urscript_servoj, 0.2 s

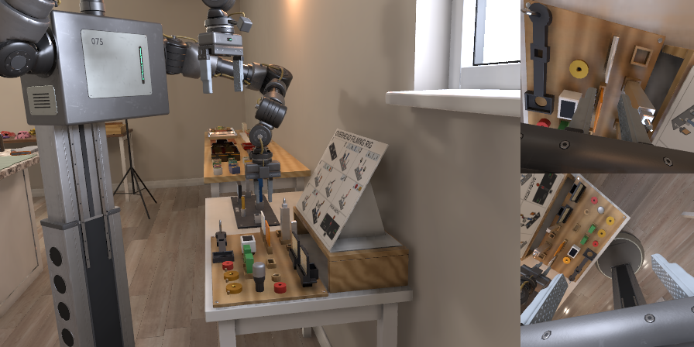R joints 143 -11 -131 99 -30 44 -155, 456 28 508, 0 0 -100, 0 -100 0, 110. L joints 67 56 -103 120 -68 -27 101, 351 345 147, 0 0 -100, 77 64 0, 30. Torso joints 901. Base. Camera 1091 -810 512, -53 82 -20, 84 54 -4
servoj([2.4914, -0.1854, -2.2838, 1.7303, -0.5262, 0.7641, -2.7139]) # right
rq_move(0) # right
servoj([1.1716, 0.9691, -1.7980, 2.0994, -1.1847, -0.4715, 1.7551]) # left
rq_move(186) # left
set_torso([0.901])
set_base([0.000, 0.000, 0.0000])

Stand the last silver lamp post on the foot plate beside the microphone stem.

servoj([2.4904, -0.1857, -2.2838, 1.7301, -0.5259, 0.7636, -2.7136]) # right
servoj([1.1996, 0.8242, -1.7702, 1.9567, -1.2168, -0.4096, 1.7759]) # left
set_base([0.000, 0.000, 0.0004])
